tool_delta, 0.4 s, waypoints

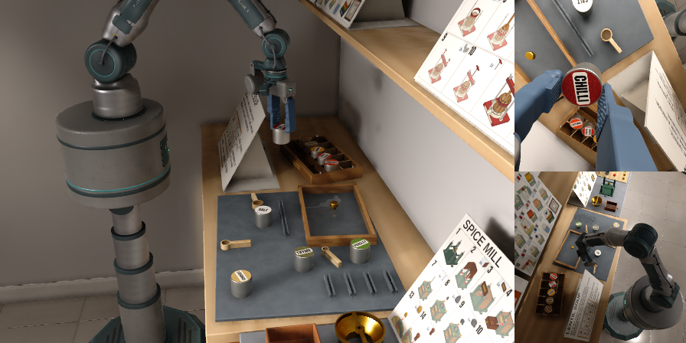R 38 591 1543, -1 100 0, -68 -1 73, 50. Base. Camera 847, -2 43 90, 100 4 0

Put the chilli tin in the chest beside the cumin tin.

R369558539500499489490
